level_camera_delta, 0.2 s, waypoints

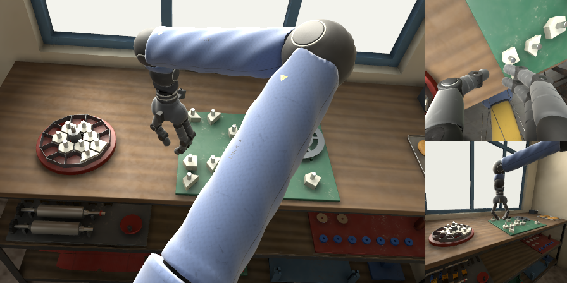R -56 876 771, 9 99 -7, 86 -12 -50, 28, tips 0 -26 177, 15 25 178, -15 24 178. Base. Camera 986, 6 74 67, 100 -7 0

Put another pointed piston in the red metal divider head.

R563501502500500499500t500500500i500500500m500500500
